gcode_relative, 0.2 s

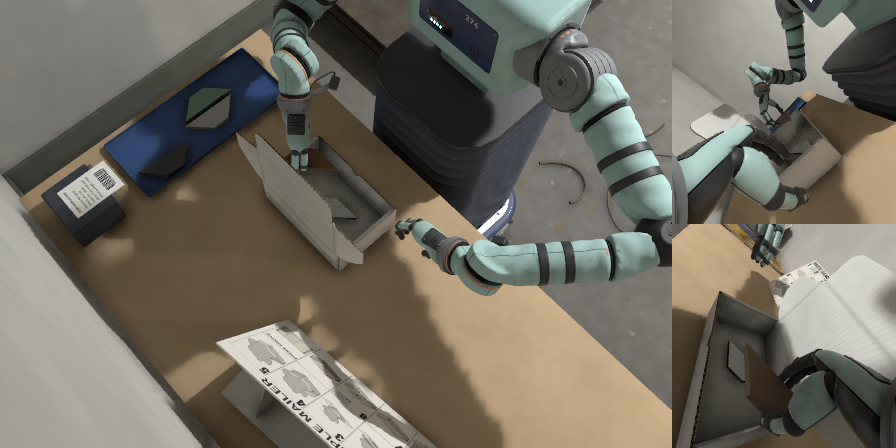R 418 -80 914, 2 1 -100, 70 72 2, 40, tips 13 13 104, 18 66 105, 3 66 105. L 394 218 953, 2 -25 -97, -8 96 -25, 40, tips 12 -13 105, 17 -66 105, 3 -65 105. Base. Camera 853 487 2194, -28 -29 -92, -74 67 1

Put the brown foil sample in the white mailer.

T1 G91 G1 X2.8 Y49.2 Z-10.0 A0.0 B0.0 C0.0 S26.0
T2 G91 G1 X0.0 Y0.3 Z-0.1 A0.0 B0.0 C0.0 S40.1
